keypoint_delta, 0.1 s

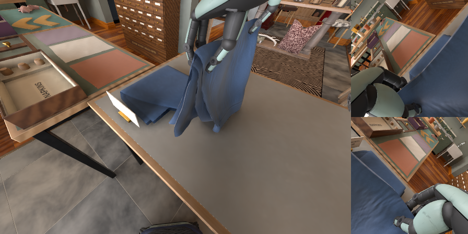R 189 85 351, 2 100 -2, -76 3 65, 2, tips 22 35 103, 21 51 106, 3 46 104. L 57 103 196, 2 100 -1, 76 -2 -65, 3, tips 13 -33 104, 21 -49 105, 3 -49 105. Base. Head -5 27. Camera 336, 3 79 62, 100 -4 0

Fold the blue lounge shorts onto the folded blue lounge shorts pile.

R501493499492500506499499500t496526486i495479490m500494496 L499493500494500506501499500t503473486i495519491m501509496 B500500500 E501500
